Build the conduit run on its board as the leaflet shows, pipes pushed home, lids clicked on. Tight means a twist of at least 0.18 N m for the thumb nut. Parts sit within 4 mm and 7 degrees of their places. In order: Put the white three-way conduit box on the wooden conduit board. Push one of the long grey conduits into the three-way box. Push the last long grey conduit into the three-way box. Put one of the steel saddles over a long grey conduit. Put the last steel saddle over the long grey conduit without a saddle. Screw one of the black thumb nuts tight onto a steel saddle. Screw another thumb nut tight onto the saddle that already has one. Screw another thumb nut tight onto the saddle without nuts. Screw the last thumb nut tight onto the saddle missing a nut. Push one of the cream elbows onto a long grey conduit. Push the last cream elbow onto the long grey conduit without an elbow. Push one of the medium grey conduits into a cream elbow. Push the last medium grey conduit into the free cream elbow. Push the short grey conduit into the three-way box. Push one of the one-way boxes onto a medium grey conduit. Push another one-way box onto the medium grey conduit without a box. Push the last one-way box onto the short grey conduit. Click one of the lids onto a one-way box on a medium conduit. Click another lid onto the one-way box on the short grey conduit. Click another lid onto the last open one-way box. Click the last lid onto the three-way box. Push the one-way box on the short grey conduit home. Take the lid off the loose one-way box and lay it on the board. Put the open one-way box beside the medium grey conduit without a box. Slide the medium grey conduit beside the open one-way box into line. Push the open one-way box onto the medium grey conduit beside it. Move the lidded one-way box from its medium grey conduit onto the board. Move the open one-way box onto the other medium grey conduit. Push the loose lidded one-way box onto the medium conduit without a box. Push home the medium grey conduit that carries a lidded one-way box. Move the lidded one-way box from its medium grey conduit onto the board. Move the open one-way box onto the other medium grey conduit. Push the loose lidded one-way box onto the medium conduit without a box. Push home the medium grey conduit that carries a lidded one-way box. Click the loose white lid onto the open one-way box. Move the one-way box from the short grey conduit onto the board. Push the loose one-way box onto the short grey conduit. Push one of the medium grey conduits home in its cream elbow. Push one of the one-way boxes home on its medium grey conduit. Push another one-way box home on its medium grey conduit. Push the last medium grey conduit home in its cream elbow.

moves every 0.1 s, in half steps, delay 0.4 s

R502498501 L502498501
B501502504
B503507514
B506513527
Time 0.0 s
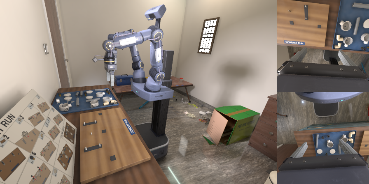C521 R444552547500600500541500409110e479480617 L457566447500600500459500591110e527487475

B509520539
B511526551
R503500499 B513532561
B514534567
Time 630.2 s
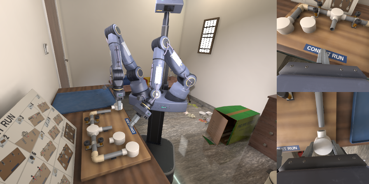C521 R470609444500600501463499593059e456487487 L494615401441570460443499582000e536503457

R487516495
R484506491
R483502493
R485498494
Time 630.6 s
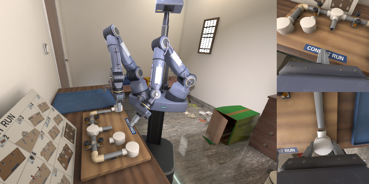C521 R469614445500600501463499593059e454489483 L494615401441570460443499582000e536503457

R491498495
R496500495
hold
hold
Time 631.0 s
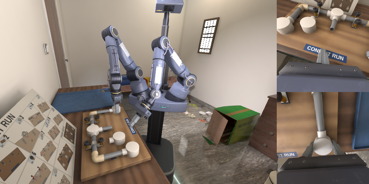C521 R465615443500600501463499593059e453490482 L494615401441570460443499582000e536503457

R500498500
hold
hold
hold
R501500498
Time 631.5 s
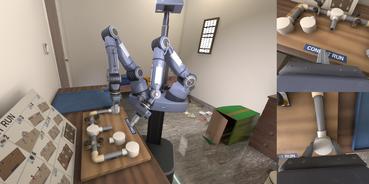C521 R464615443500600501463499593059e452490482 L494615401441570460443499582000e536503457

R499500497
hold
R498500499
R498500499
R499500497
R499498497
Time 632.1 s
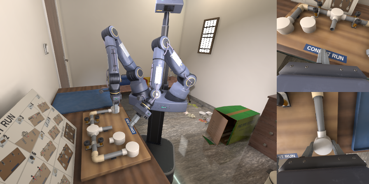C521 R464615443500600501463499593059e452490482 L494615401441570460443499582000e536503457

R501500498 L501500498500500500500
hold
R502498501
hold
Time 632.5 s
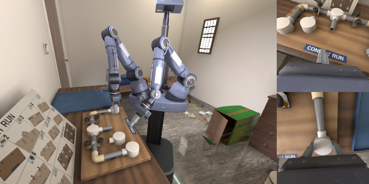C521 R464615443500600501464499593059e452490482 L494615401441570460443499582000e536503457

hold
L503500504
R502500501497500501510
R502500501497500501508
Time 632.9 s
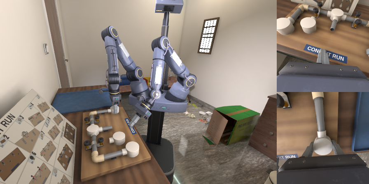C521 R464615442500600501463499593059e452490483 L494614401441570460443499582000e536503457

hold
hold
hold
hold
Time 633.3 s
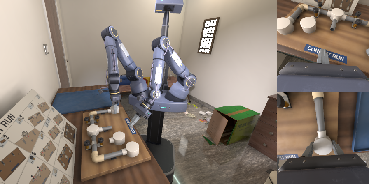C521 R464615442500600500463500593059e452490483 L494614401441570460443499582000e536503457

R502498501
R502476501 L504504502
R502448501500500500506 L507508504
R508436486 L509512505
R514436466 L512518504
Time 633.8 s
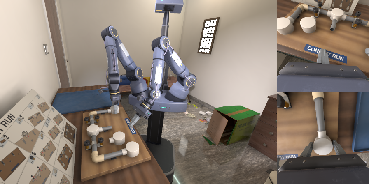C521 R464615442500600500463500593067e452490483 L494614401441570460443499582000e536502457

R520452438 L512522502
R527470412 L514526503
R529486400500502500500 L512530504
R529488397 L512532504
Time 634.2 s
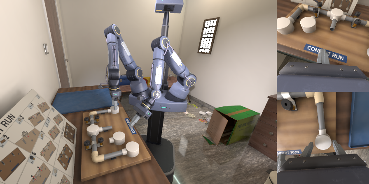C521 R464604440500600499463500593072e457486491 L494614402440569459443499582000e535503457

R529488397500502500500
R529488400500502500500
R531486396
R529486395498502499500
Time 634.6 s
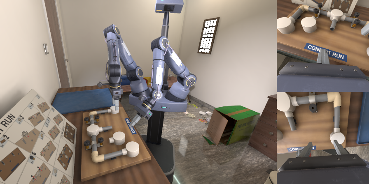C521 R470598418500600500464500593073e454490477 L495614402439567459443498582000e535504457

R529486395
R529488397499502502500
R526494410499502502500
R521504423
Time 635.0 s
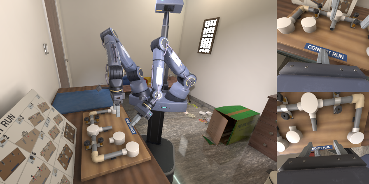C521 R475595399500600500465500594073e455498460 L495614402438567459443498582000e535504457

R514526449
R507548474
R502546492
R501530498
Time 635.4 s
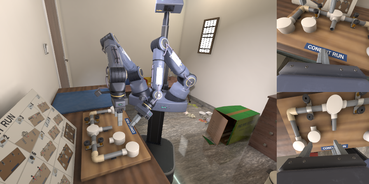C521 R480594378500600500467500594073e460506445 L495614402438567459443498582000e535504457

R500516500
R500508500
hold
R501500503
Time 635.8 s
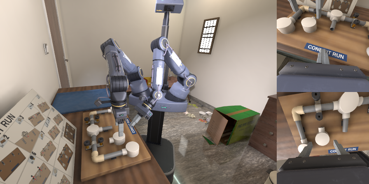C521 R482602372500600500467500594073e461511440 L495614402438567459443498582000e535504457

hold
hold
hold
hold
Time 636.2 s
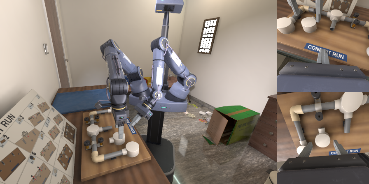C521 R482604372500600500467500594073e461512440 L495614402438567459443498582000e535504457

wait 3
R500520500
R501538498
R501544498
R501536498500498500500
R500526500
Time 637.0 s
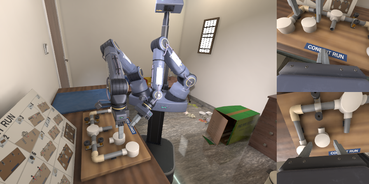C521 R482607373500600500467500594073e461512440 L495614402438567459443498582000e535504457

R500514500
R502506501
R502502501
hold
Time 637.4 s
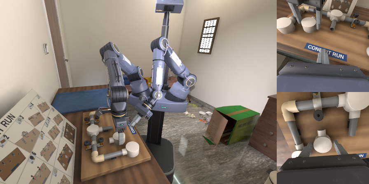C521 R481614372500600500466500594073e461516437 L495614402438567459443498582000e535504457

R500500500
R500500500500500500460
R500500500500500500460
R502500501500500500460
hold
